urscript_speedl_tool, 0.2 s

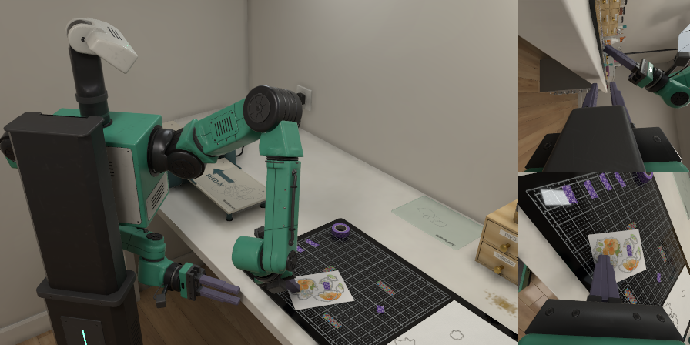R 80 818 919, 42 79 45, 90 -41 -12, 0. L -60 837 915, 92 1 -40, 1 -100 0, 22. Camera 841, 0 49 87, 100 0 0

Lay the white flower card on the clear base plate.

speedl(in_tool([0.005, -0.040, -0.018, 0.00, 0.00, 0.00]), a=5) # right
rq_move(255) # right
speedl(in_tool([0.000, 0.000, 0.000, 0.00, 0.00, 0.00]), a=5) # left
rq_move(183) # left
